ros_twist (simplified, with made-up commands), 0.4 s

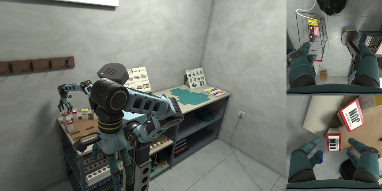R 140 -776 134, 0 0 -100, -53 85 0, 68, tips 19 -42 131, 19 42 131, -19 42 131, -19 -42 131. L 342 437 581, 0 0 -100, 0 -100 0, 112, tips 19 66 131, 19 -66 131, -19 -66 131, -19 66 131. Base. Camera 522 765 969, -59 -70 -40, -78 63 6

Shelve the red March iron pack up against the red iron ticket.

right_twist: {linear: {x: 0.000, y: 0.000, z: -0.040}, angular: {x: 0.00, y: 0.00, z: 0.01}}
right_gripper: {position: 0.054}
right_thumb: {thumb_x: 0.000, thumb_y: 0.025, thumb_z: 0.000}
right_index: {index_x: 0.000, index_y: -0.023, index_z: 0.000}
right_middle: {middle_x: 0.000, middle_y: -0.023, middle_z: 0.000}
right_ring: {ring_x: 0.000, ring_y: 0.023, ring_z: 0.000}
left_twist: {linear: {x: 0.000, y: 0.000, z: 0.000}, angular: {x: 0.00, y: 0.00, z: 0.00}}
left_gripper: {position: 0.112}
left_thumb: {thumb_x: 0.000, thumb_y: 0.000, thumb_z: 0.000}
left_index: {index_x: 0.000, index_y: 0.000, index_z: 0.000}
left_middle: {middle_x: 0.000, middle_y: 0.000, middle_z: 0.000}
left_ring: {ring_x: 0.000, ring_y: 0.000, ring_z: 0.000}
cmd_vel: {linear: {x: 0.000, y: 0.000}, angular: {z: 0.000}}
